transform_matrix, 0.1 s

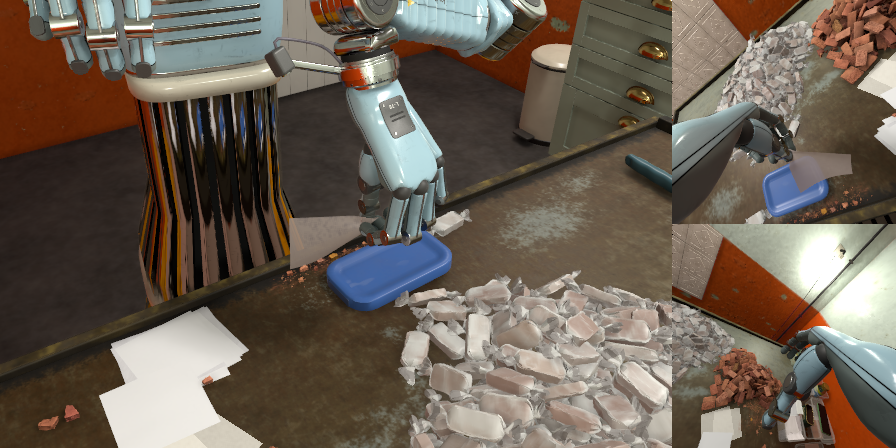R 488 -109 440, 0 0 -100, 98 -18 0, 108, tips 16 23 126, 25 155 127, 7 155 127, -11 156 122, -28 156 103. L 391 120 148, -44 -16 -89, -83 -31 46, 0, tips 16 -81 126, 25 -92 128, 7 -91 128, -11 -90 122, -28 -93 106. Camera 958 -134 590, -76 28 -58, 34 94 0
right matrix: 0.177 0.984 0.000 0.488 0.984 -0.177 0.000 -0.109 0.000 0.000 -1.000 0.440; gripper: 0.108; thumb: 0.016 0.023 0.126; index: 0.025 0.155 0.127; middle: 0.007 0.155 0.127; ring: -0.011 0.156 0.122; little: -0.028 0.156 0.103
left matrix: 0.350 -0.829 -0.435 0.391 -0.937 -0.311 -0.160 0.120 -0.003 0.464 -0.886 0.148; gripper: 0.000; thumb: 0.016 -0.081 0.126; index: 0.025 -0.092 0.128; middle: 0.007 -0.091 0.128; ring: -0.011 -0.090 0.122; little: -0.028 -0.093 0.106

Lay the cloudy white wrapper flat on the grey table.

right matrix: 0.176 0.984 0.000 0.488 0.984 -0.176 0.001 -0.109 0.001 0.000 -1.000 0.440
left matrix: 0.350 -0.833 -0.429 0.412 -0.937 -0.310 -0.163 0.080 0.003 0.459 -0.888 0.144; thumb: 0.017 -0.090 0.122; index: 0.024 -0.086 0.126; middle: 0.006 -0.088 0.126; ring: -0.011 -0.090 0.123
